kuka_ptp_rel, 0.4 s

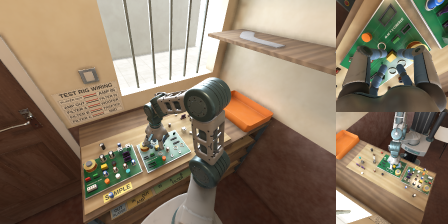R joints 49 -66 7 126 0 47 17, 457 -33 71, 0 0 -100, 100 1 0, 43, tips 0 -31 157, 32 0 157, 0 31 157, -33 0 157. Torso joints 573. Base. Camera 15 124 714, 67 -35 -65, -46 -89 0

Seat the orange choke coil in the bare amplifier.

PTP_REL {A1 1.76, A2 4.24, A3 7.00, A4 -11.72, A5 0.03, A6 4.58, A7 7.38}
GRIP(44.7)
